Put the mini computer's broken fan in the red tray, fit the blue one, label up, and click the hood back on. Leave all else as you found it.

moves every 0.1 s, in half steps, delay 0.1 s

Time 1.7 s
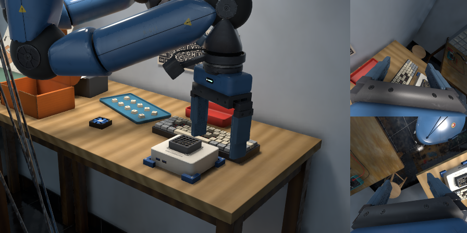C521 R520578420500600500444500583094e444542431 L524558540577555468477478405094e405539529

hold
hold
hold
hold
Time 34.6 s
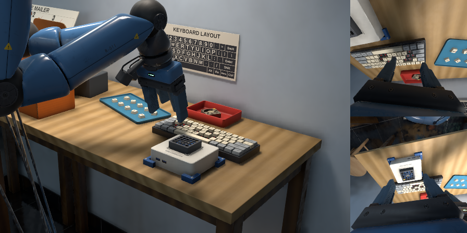C521 R499588482519595524422500562074e429555418 L502601535529594516451500587064e405554522

hold
hold
hold
hold
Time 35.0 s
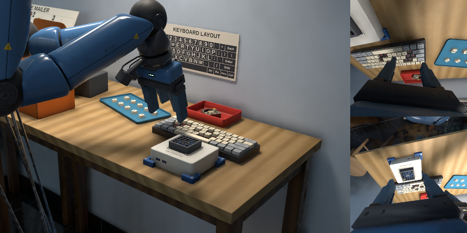C521 R499588482519595524422500562074e429555418 L502601535529594517451500587064e405554522

hold
hold
hold
hold
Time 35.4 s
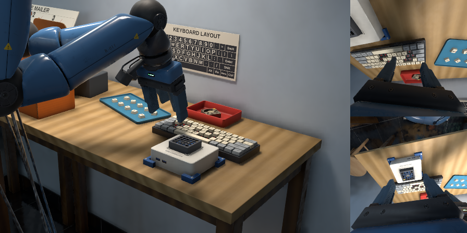C521 R499588482519595524422500562074e429555418 L502601535529594517451500587064e405554522

done
